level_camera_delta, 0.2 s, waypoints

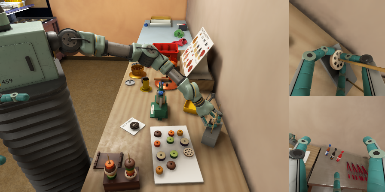R -306 258 275, 98 7 -18, -19 14 -97, 142, tips 0 -82 147, 71 41 147, -71 41 147. L 370 690 732, 63 76 -15, 68 -63 -38, 31, tips 0 19 142, 27 2 142, -25 5 140. Base. Camera 764, -1 57 82, 100 2 0

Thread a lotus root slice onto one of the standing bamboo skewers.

R503500500500500500500 L495523500501501502485t500494498i476496493m520493495 B500500500
